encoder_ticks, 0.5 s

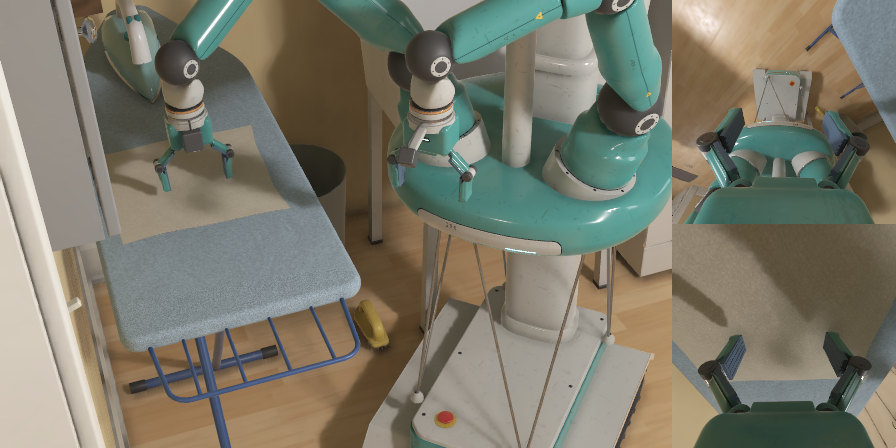R joints 25 20 92 -21 61 -59, 447 -441 898, -1 1 -100, -68 73 1, 96. L joints -36 31 88 -17 74 43, 439 -6 992, 0 0 -100, 0 -100 0, 96. Torso joints 459. Camera 1719 551 1996, -69 -39 -60, -45 89 -6
2329,2278,3093,1814,2746,1377,96,1638,2397,3054,1857,2887,2533,96,459

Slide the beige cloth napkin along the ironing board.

2337,2290,3113,1808,2712,1383,96,1638,2397,3054,1857,2887,2533,96,459
